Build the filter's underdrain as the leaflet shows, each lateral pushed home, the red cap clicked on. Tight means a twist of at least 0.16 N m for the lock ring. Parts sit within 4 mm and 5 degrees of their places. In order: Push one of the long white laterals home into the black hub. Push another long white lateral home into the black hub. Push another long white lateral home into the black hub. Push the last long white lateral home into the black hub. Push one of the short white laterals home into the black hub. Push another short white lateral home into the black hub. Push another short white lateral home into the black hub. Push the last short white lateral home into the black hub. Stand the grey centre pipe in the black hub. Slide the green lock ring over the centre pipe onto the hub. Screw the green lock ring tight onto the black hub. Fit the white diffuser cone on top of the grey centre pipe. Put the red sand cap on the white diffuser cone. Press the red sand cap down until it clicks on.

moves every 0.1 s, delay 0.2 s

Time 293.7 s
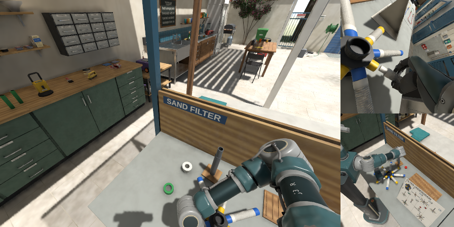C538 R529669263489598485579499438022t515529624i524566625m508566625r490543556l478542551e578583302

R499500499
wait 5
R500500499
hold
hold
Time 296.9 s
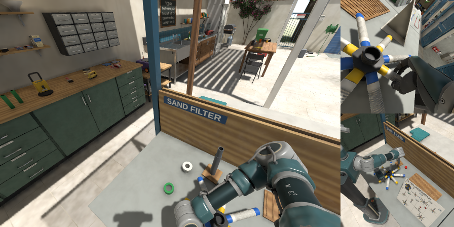C538 R534672270500600500583500445023t513527624i524566625m506566625r490543556l478542551e576585302

Rt501499500i500503500m500502500
Rt501495500i500506500m500506500r500499501l500499501
Rt501491500i500509500m500509500r500499502l501497503
Ri500506500m500507500r500498506l500499504
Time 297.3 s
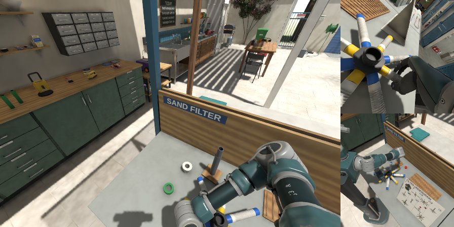C538 R534672270500600501583500445028t514525624i524569625m506568625r490543556l478542551e576585302

Rt501496500r500499504l501499503
Rr500499507l501500505
hold
R499499499r500499504l501500504
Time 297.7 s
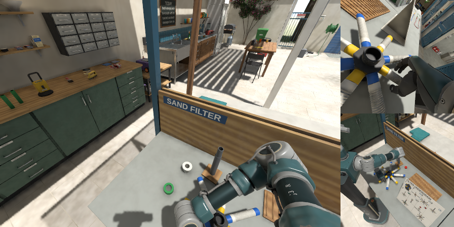C538 R533672270500600501583500445044t515517624i524576625m506576625r490541561l478539555e576585302

R499491500500502500500
R500481504500505500500
R503469513500514500500
R507463522500524499500
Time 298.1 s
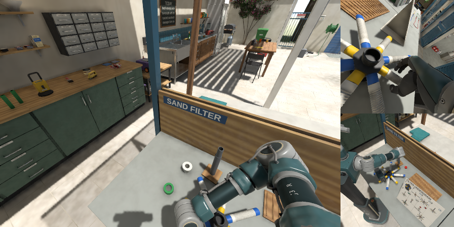C538 R533670270500600501582500443044t515517624i524576625m506576625r490540566l479539559e577585302

R510460533500536499500
R512462542500544500500
R513465547500548500500
R513469547500549500500e532477472
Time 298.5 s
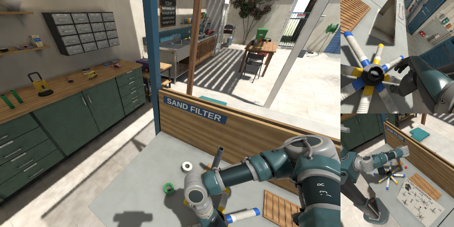C538 R537655281501600500555500417044t515517624i524576625m506576625r490540566l479539559e588574298

R513472547500550500500e526481474
R512474548500550500500
R513476547500549500500
R513478546500549499500
